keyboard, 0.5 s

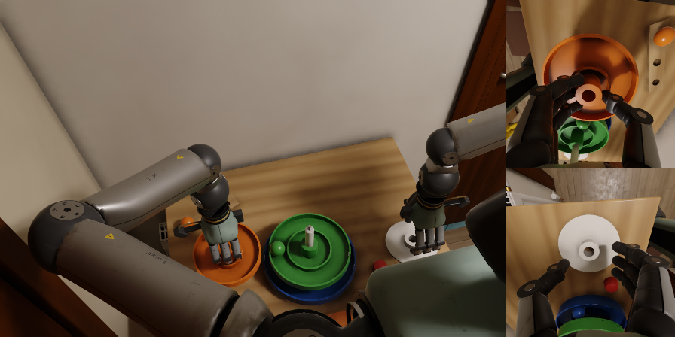R 309 1038 566, -1 100 1, 21 1 -98, 66, tips 0 -42 145, 23 41 146, 0 41 146, -23 41 147. L -147 974 515, 0 100 0, -20 0 98, 35, tips 0 24 144, 23 -19 146, 0 -28 147, -23 -18 145. Base. Camera 1101, -7 80 60, 100 8 0

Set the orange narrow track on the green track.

L> d58 r91 w5 x15 thumb 0 -1 0 middle 0 1 0 ring 0 1 0
